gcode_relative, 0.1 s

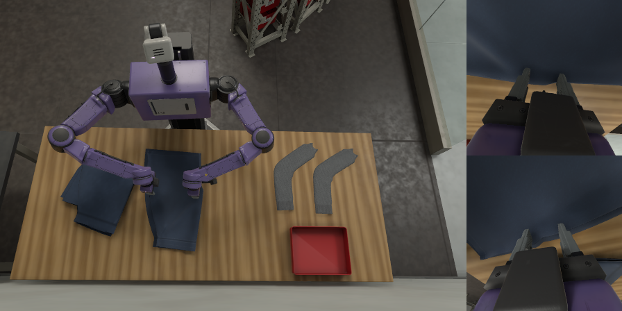R 435 -131 834, -1 0 -100, 99 -14 -1, 56. L 464 77 836, 0 0 -100, -99 14 0, 56. Base. Camera 792 180 2274, -32 6 -94, 7 100 4

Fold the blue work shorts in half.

T1 G91 G1 X0.1 Y0.4 Z-4.4
T2 G91 G1 X0.2 Y-0.9 Z-4.9
